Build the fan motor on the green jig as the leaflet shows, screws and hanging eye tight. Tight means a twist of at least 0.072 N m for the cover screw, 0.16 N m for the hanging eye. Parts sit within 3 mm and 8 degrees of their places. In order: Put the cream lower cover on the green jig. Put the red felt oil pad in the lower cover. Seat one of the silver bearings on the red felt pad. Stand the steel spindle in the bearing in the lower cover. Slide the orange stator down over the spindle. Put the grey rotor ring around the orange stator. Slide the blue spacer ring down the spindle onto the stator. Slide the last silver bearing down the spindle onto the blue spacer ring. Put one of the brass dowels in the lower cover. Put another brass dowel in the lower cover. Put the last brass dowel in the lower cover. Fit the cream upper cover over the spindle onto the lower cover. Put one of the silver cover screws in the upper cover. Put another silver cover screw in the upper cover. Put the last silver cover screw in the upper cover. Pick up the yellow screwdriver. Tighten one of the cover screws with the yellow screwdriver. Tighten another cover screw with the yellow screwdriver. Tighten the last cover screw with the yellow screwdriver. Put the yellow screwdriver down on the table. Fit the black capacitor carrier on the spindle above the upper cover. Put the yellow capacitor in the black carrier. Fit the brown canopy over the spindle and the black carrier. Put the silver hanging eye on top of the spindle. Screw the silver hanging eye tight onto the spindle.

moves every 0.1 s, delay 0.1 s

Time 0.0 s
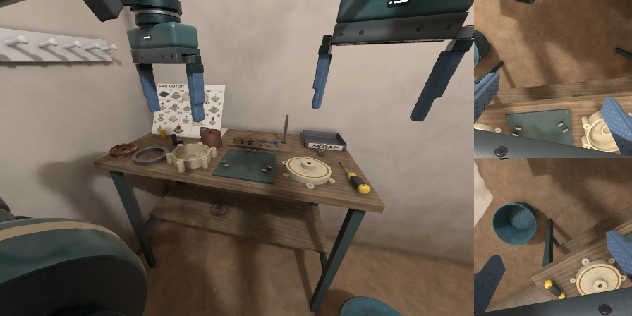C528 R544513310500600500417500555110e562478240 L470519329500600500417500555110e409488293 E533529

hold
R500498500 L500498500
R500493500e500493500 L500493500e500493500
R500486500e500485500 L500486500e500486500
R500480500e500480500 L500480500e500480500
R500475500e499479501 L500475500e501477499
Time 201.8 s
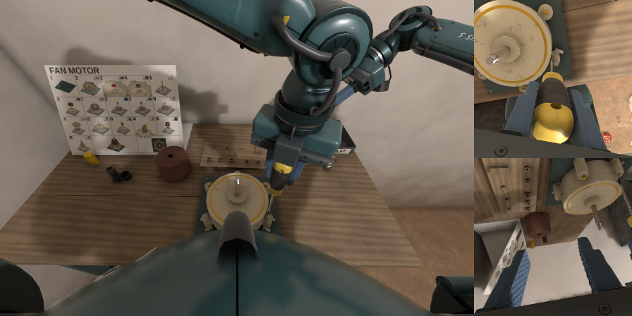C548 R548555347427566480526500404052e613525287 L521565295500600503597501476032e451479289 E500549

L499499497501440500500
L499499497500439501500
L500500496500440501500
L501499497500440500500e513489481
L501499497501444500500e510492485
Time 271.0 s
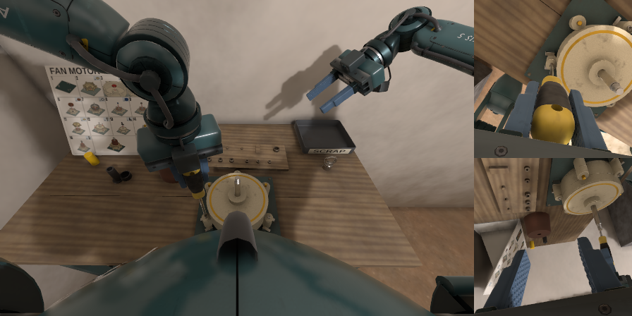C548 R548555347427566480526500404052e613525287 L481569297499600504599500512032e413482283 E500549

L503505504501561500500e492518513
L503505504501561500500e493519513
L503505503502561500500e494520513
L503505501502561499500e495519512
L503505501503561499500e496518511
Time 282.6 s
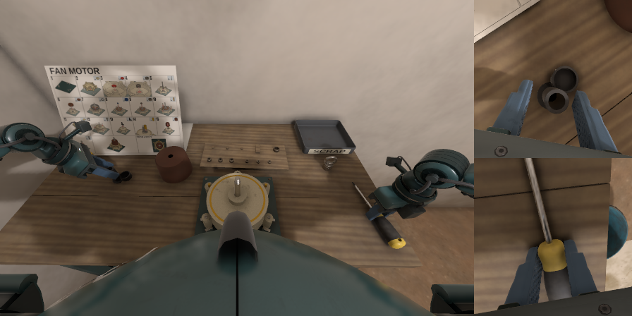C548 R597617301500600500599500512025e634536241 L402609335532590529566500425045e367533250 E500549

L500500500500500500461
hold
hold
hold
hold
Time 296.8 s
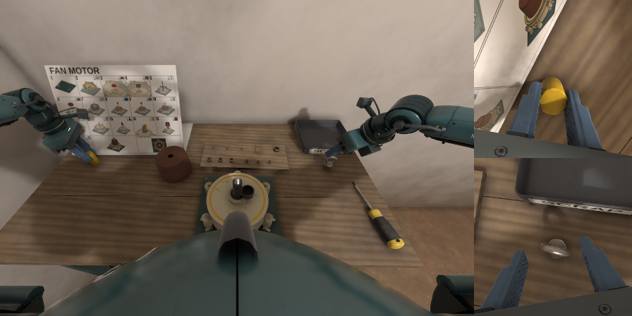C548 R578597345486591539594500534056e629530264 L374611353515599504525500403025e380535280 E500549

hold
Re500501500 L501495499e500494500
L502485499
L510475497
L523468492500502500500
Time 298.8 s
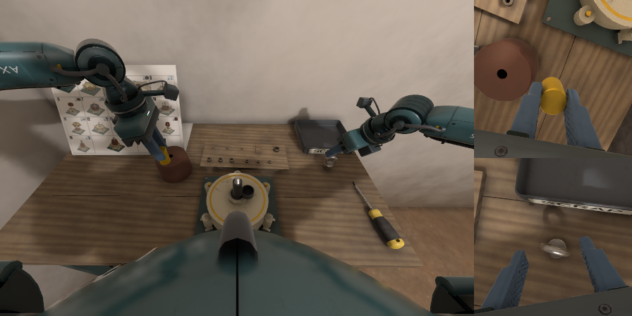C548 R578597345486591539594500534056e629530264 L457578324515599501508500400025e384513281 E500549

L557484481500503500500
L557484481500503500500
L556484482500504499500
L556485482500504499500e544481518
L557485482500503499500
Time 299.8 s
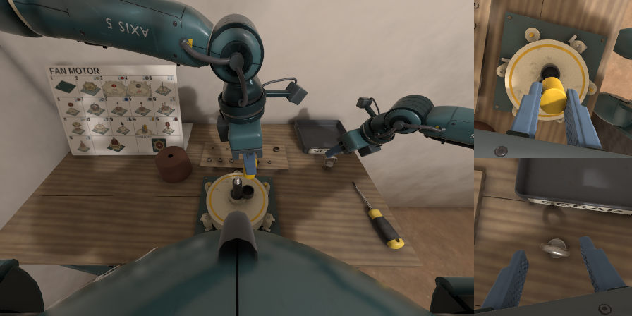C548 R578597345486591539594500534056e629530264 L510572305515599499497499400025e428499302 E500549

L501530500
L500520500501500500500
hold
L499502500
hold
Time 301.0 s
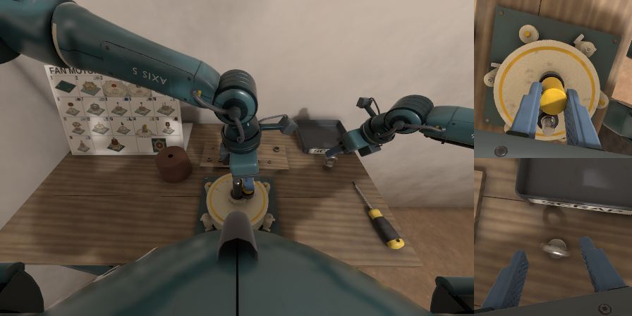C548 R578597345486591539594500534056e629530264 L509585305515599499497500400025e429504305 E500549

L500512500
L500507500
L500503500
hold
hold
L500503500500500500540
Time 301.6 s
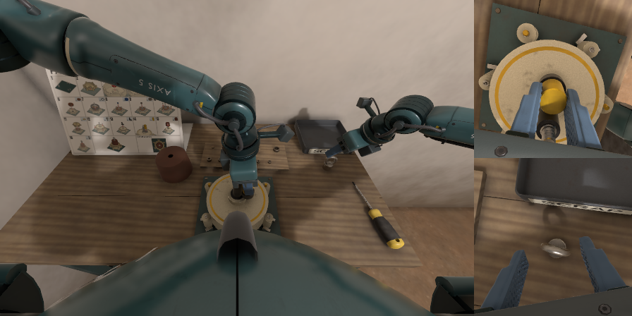C548 R578597345486591539594500534056e629530264 L509589305515599499497500400025e430506305 E500549

L500503500500500500540
L500502501500500500540
L500500500500500500540
L500500500500500500540
L500500500500500500540
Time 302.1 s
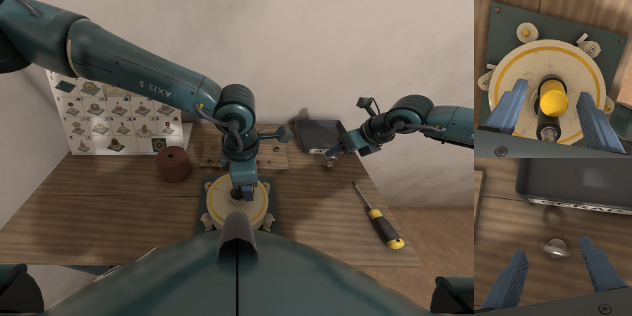C548 R578597345486591539594500534056e629530264 L509589305515599499497500400063e430506305 E500549

L500500500500500500540
L500499500500500500538
hold
hold
hold
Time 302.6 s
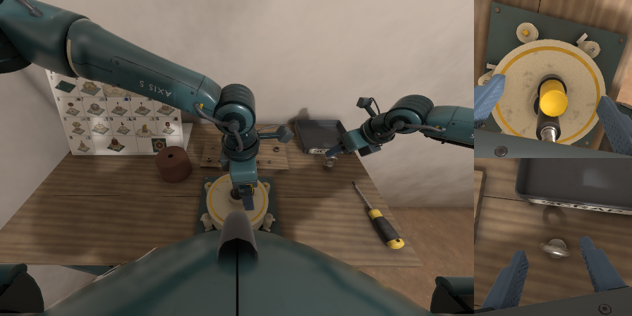C548 R578597345486591539594500534056e629530264 L509589305515599499497500400104e430506305 E500549

hold
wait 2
L500495500
L500486500
L499474501
L496464502
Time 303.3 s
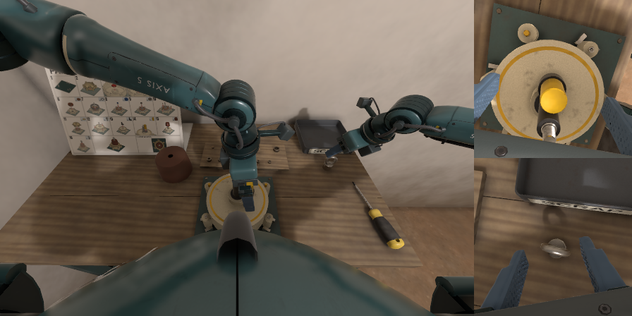C548 R578597345486591539594500534056e629530264 L509585305515599499497500400110e428504304 E500549

L488466507500498498500
L475481516500496496500
L462497524500495494500e455507487
L454508529500494494500
L451512531500493493500
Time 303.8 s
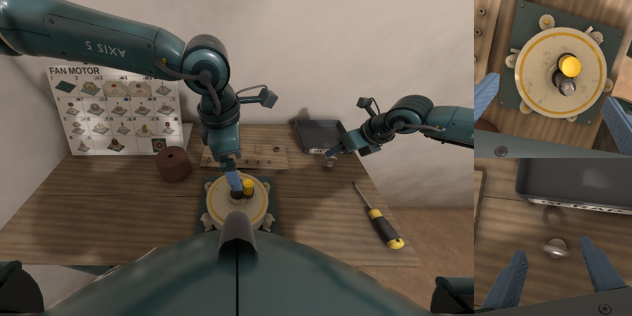C548 R578597345485591539594500534056e629530264 L499575312520598501502500400110e415502299 E500549

L451515532501492493500
L450516532501492493500
L451515531501493494500e464520477
L451515532501493494500e470519478
L451515532502493493500e475518479
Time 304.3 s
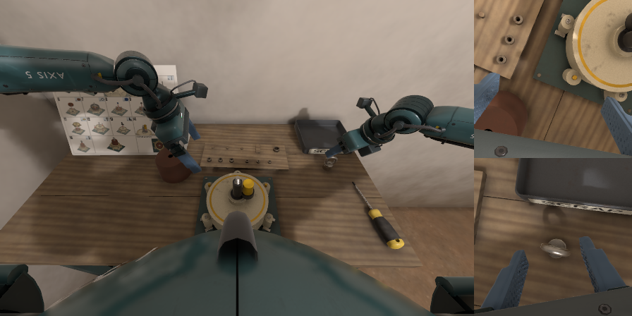C548 R578597345485591539594500534056e629530264 L471582331533594506516500401110e388516286 E500549

L453517530502493494500e479521482
L458520527501493495500e485520487
L469523520501495496500e491516492
L483523511
L495517504
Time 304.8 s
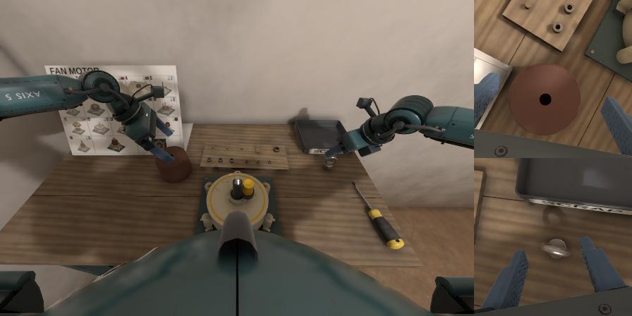C548 R578597345486591539594500534056e629530264 L450592344541590512526500404110e381525280 E500549

hold
hold
L500500500500499500500
hold
hold
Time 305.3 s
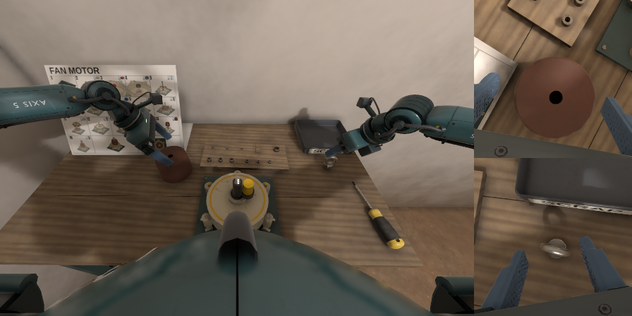C548 R578597345486591539594500534056e629530264 L449596345541590512527501404110e381526281 E500549

L501507498
L502515497499500500500
L502520497
L500518499
L499511500
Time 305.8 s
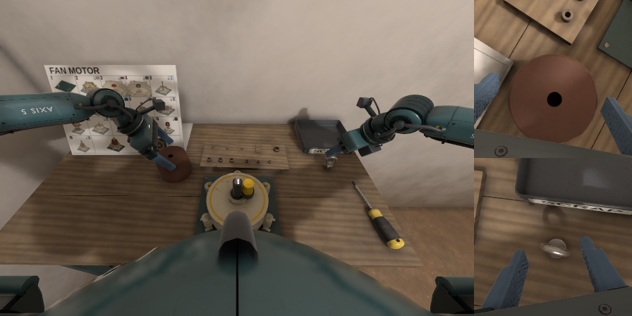C548 R578597345486591539594500534056e629530264 L450601344541590511527500404110e381528281 E500549

hold
hold
hold
L500500500500500500460
L500500500500500500460
L500500500500500500460
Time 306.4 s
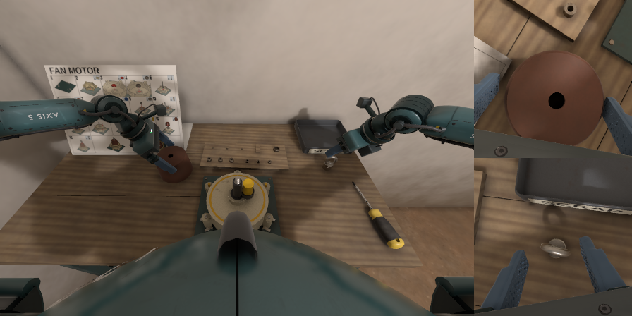C548 R578597345486591539594500534056e629530264 L450604344541590511527500404102e382529282 E500549

L500500500500500501490
L500500500500500501490
L500500500500500500490
L501495500
L501486500
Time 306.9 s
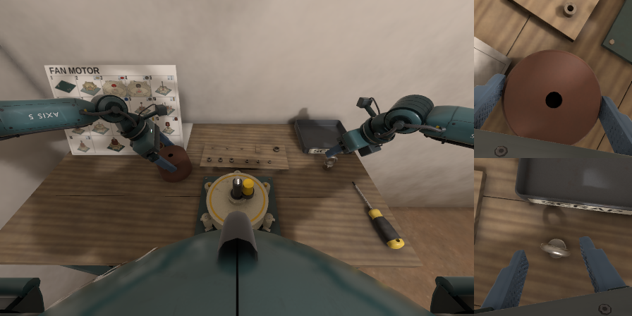C548 R578597345486591539594500534056e629530264 L450604344541591511527500404099e382529282 E500549

L506473496
L514462490e499483496
L525458484e501478497
L534460478
L539464473
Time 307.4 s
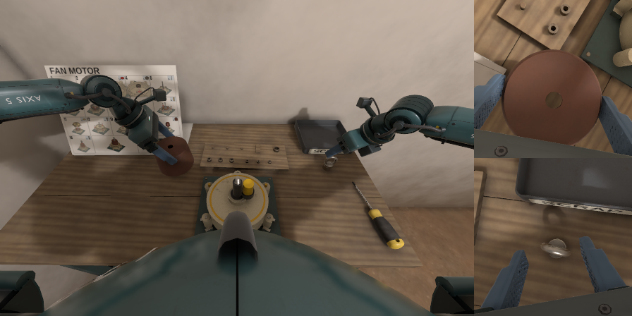C548 R578597345486591539594500534056e629530264 L455589340541591512527500404099e381522280 E500549

L541466472
L541466472
L541466472
L541466472e520473510
L542467472e523470510
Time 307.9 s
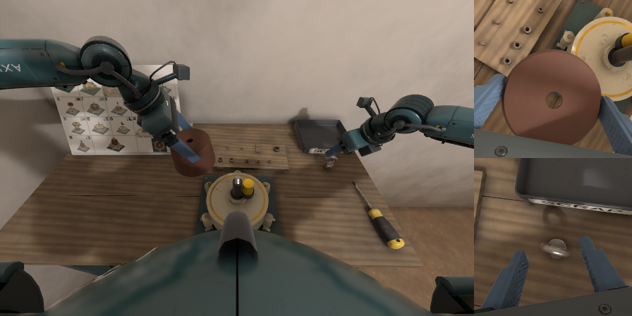C548 R578597345486591539594500534056e629530264 L476570325541591512527500404099e387512283 E500549

L542469472
L542473471500500500500
L538483473
L530499479
L520516487
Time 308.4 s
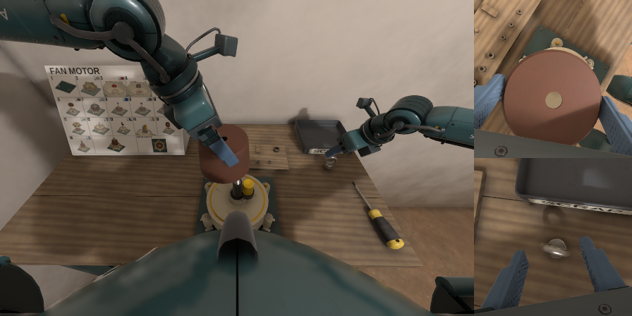C548 R578598345486591539594500534056e629530264 L499557309540591512527500404099e404496290 E500549

L510530494
L503537499e508507509
L500538500501500500500e507508509
L499534500e506510509
L499528500e505510508
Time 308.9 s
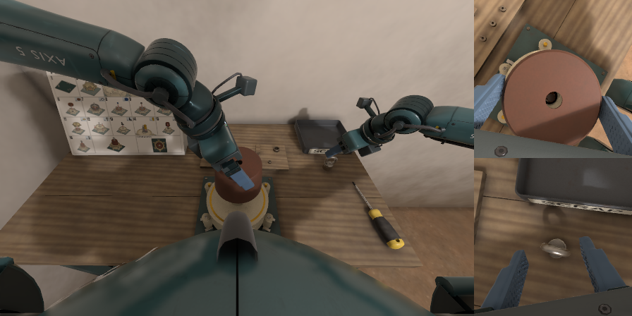C548 R578597345486591539594500534056e629530264 L503573306541590511527500404099e409500295 E500549

L499519501
hold
L500501500
hold
hold
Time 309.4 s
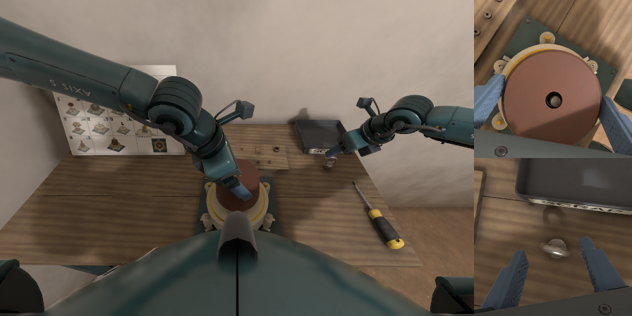C548 R578597345486591539594500534056e629530264 L503579306541590511527500404099e410502297 E500549

L500504499501500499500
L499508498502500498500
L499511498
L500511499
L500511500
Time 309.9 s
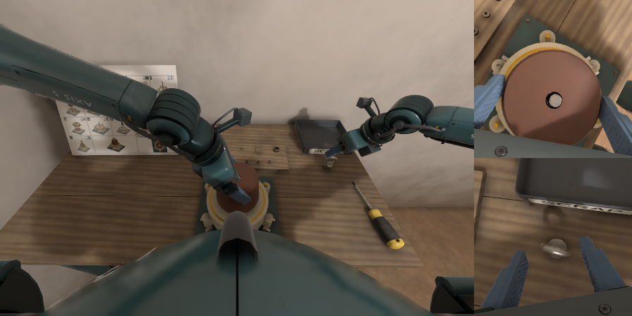C548 R578597345486591539594500534056e629530264 L503583306543589513527501404099e409503297 E500549

L500509500
L500505500
hold
hold
R500502501500507500500
R500504502501514500500
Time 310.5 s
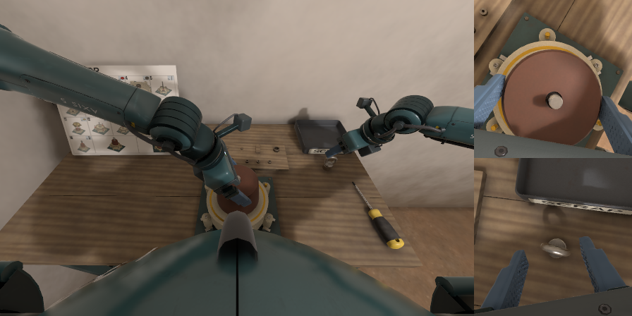C548 R578597345486591540594500533056e629531264 L503585306543589513527501404099e410505298 E500549

R499507502501523500500e494497512
R500510502501529500500
R500512502501527500500
R500516501500522500500
R500518501500513500500
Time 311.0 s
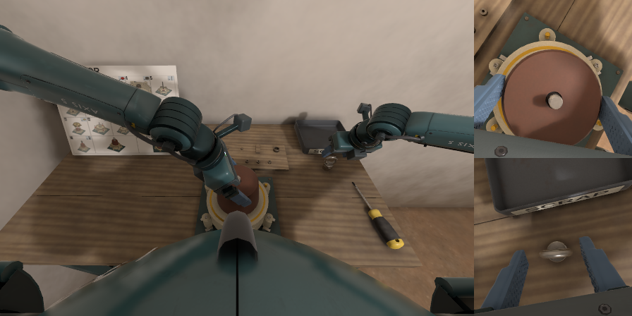C548 R578603346503590543600500492056e625531271 L503585306543589513527501404099e410505298 E500549

R500518500
R500512500
hold
hold
hold
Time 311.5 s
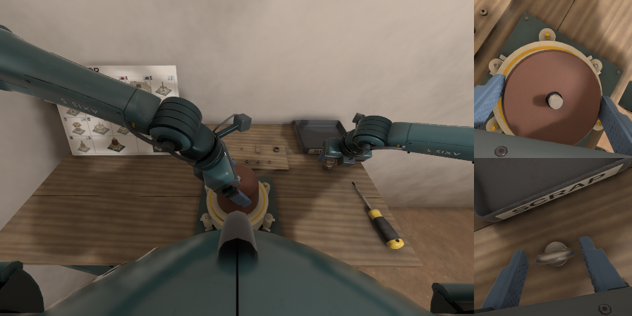C548 R578609346507590542599500484056e624533273 L503585306543589513527501404099e410505298 E500549

R500500500500500500460 L500504501500500500511
R500500500500500500460
R500500500500500500460
R500500500500500500460
hold
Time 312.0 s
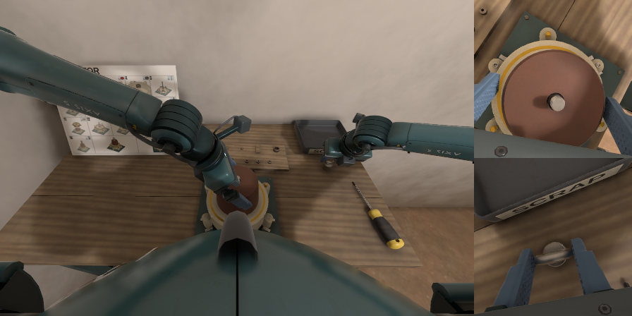C548 R578609346507590542599500484040e624533273 L503586306543589513527501404110e410506299 E500549

hold
R500494500500499500500 L500495500
R498484500500498500500 L500486499
R492473498500491500500 L498474499
R483465494500479500500 L495462499e489482484
R475467490500469501500e506488488 L487463499e480486480
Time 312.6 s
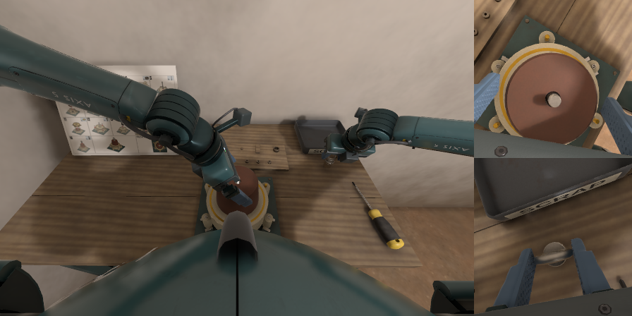C548 R575601345503590543600500494040e626530270 L502578305543589513527501404110e407501294 E500549

R469475487499462501500 L474475499e469498477
R466482486499458500500 L460492500499500500500e459511474
R466484486500457500500 L449506500e452521468
R466483485500456501500 L444514499e450528462
R467484483500457501500 L444517499e453530457
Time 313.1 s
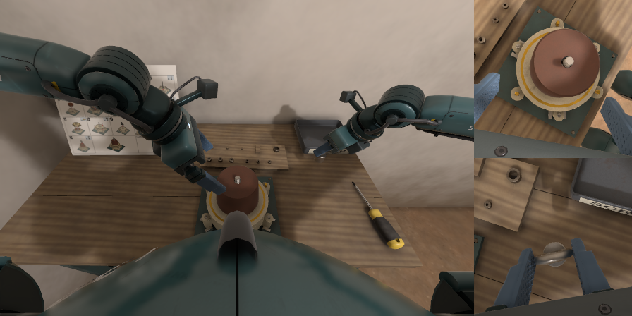C548 R559589338474591534579500561040e626526268 L483571306543589513527501404110e385507279 E500549

R468484483500457500500 L444517499499500500500e459533453
R468484483500457500500 L444516499e464535449
R468484483500456500500 L443516499500501500500e470537446
R470484482500457501500 L443516500500501500500e478536447
R471484482499457501500 L444516500e486532450
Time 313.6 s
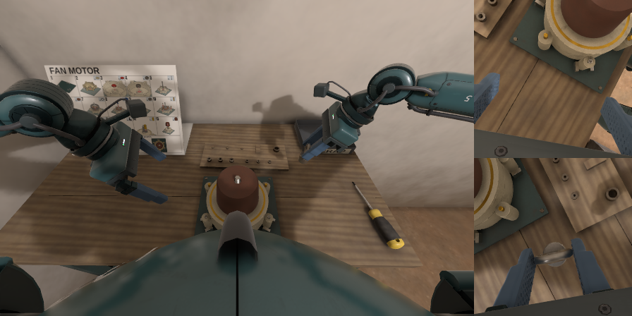C548 R542580329458591505513500599040e621524277 L453579306544589513527501404110e367526251 E500549

R471484482499457500500 L447515500
R471484483500457500500 L455512500
R472484483500457501500 L467509500
R474484483500457501500 L481505501
R475484484500458501500 L492502501500500500500
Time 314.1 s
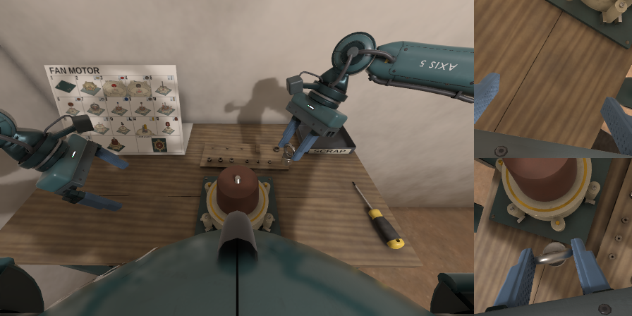C548 R529572320465591476445501583040e610522290 L431585306543589513527501404110e365536236 E500549

R474484484500457501500e461492526
R474484485500457500500e457490524
R475483486500458500500e456491521
R475483486500458501500e452492519
R475484487500458501500e452492515
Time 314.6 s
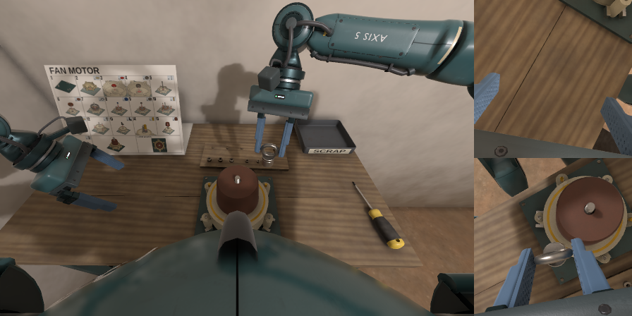C548 R515564312492590458402501520040e588518303 L429586306543589513527500404110e365536235 E500549

R475484487500457500500e450482509
R476491489500459500500e453473502
R478502490500463501500e458474498
R484513493500473501500e469485498
R492520496500485500500e484498500
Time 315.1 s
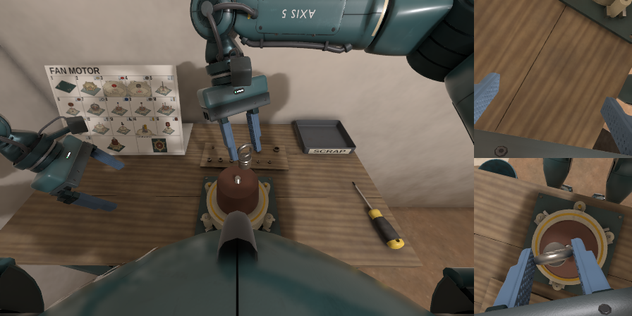C548 R502560305524590465418500443040e561507307 L429586307543589513527501404110e365536235 E500549

R497518499500495500500
hold
R500502500 L500500500
hold
hold
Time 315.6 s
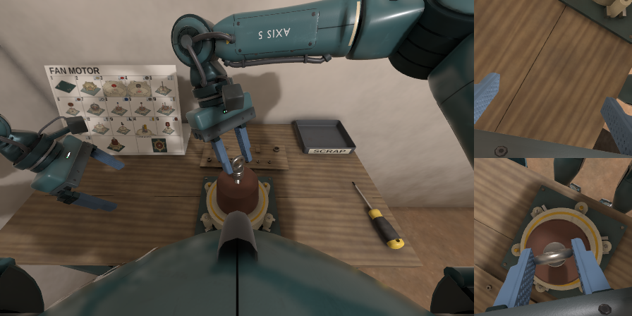C548 R500566304527590467422501437040e559509307 L429586307543589513527501404110e365536235 E500549

R500503499501500501500
R500506498503500501500
R500507498
R500507499
R500507500
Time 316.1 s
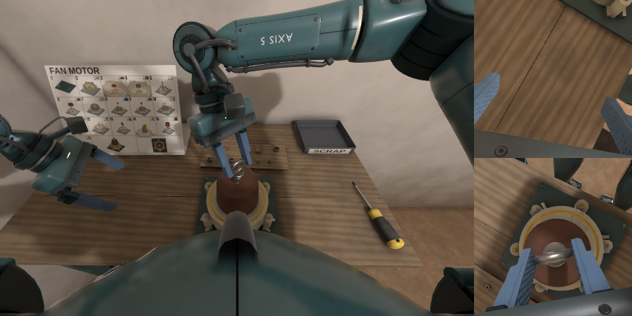C548 R501568303527591470422502437040e560509308 L429586307543589513527501404110e365536235 E500549

R500508501
hold
hold
hold
R501502500
R501497500
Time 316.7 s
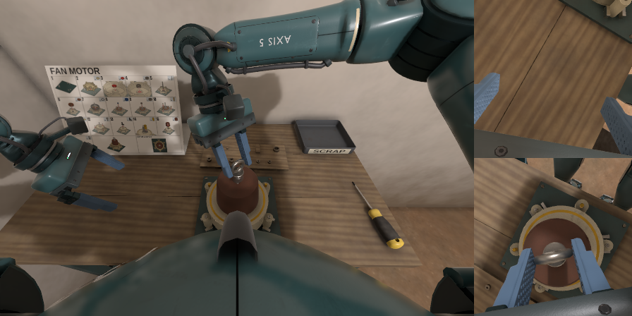C548 R500568304527591469422502437040e559510308 L429586307543589513527501404110e365536235 E500549

R500495500
hold
hold
hold
R500503500
R500506500
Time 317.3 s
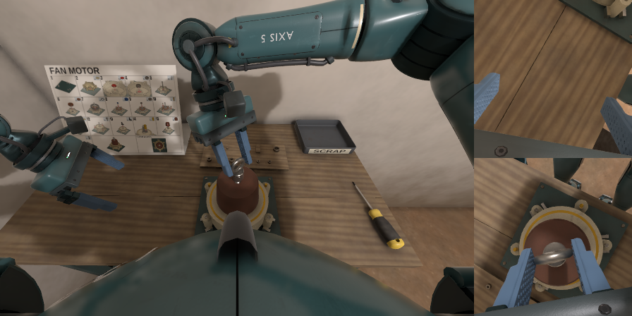C548 R500567303526591469422501437040e560509307 L429586306543589513527501404110e365536235 E500549

R500508500
R500507500
R500508500
hold
hold
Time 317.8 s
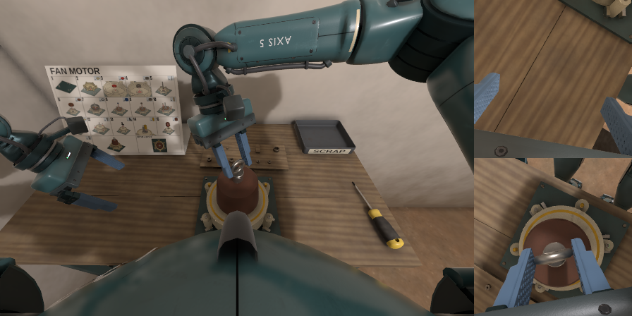C548 R500568304527591470422502437040e559510308 L429586307543589513527501404110e365536235 E500549

R501502500
R501496500
R500495500
R500496499
hold
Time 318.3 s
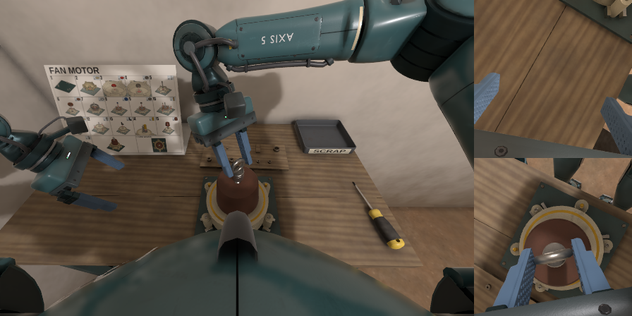C548 R501567303526591469422501437040e560509307 L429586306543589513527501404110e365536235 E500549

hold
R500503500
R501506500
R501507500e500500500
R500507500
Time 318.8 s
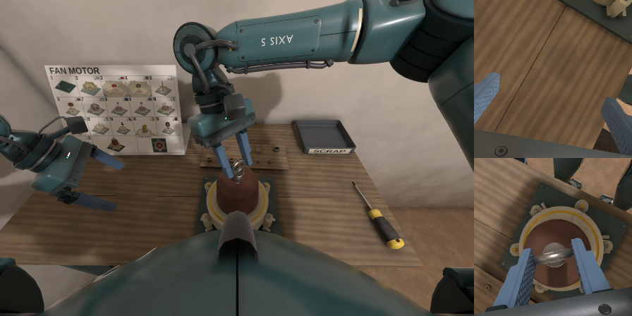C548 R501568303526591469422501437040e560510308 L429586307543589513527501404110e365536235 E500549

hold
hold
hold
R500501501
R500497501
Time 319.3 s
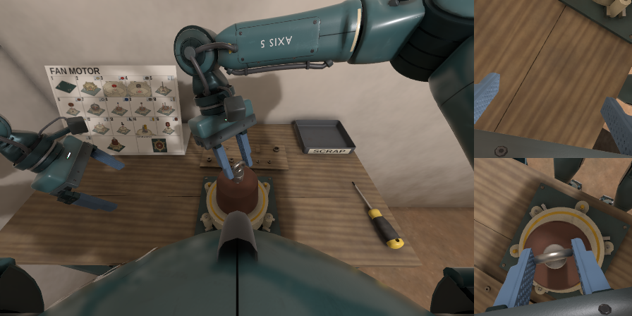C548 R501569303527591469422502437040e560509308 L429586307543589513527501404110e365536235 E500549

R500495501
hold
hold
hold
R500503499
R500505498
